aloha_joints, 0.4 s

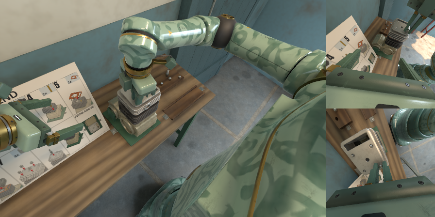R joints 85 13 -77 102 -146 128 143, 417 -7 1011, 0 0 -100, -98 22 0, 12. L joints 46 53 -35 103 -99 80 -71, 489 185 1023, 15 -80 -58, -98 -19 1, 110. Torso joints 343. Base. Camera 177 209 1457, 30 -47 -83, -69 -71 15
[0.794, 0.920, -0.606, 1.806, -1.730, 1.396, -1.241, 1.00, 1.475, 0.233, -1.343, 1.773, -2.546, 2.238, 2.489, 0.11, 0.343, 0.000, 0.000, 0.000]

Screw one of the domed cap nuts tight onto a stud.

[0.794, 0.921, -0.605, 1.806, -1.730, 1.396, -1.241, 1.00, 1.474, 0.231, -1.333, 1.771, -2.553, 2.251, 2.533, 0.06, 0.343, 0.000, 0.000, 0.000]
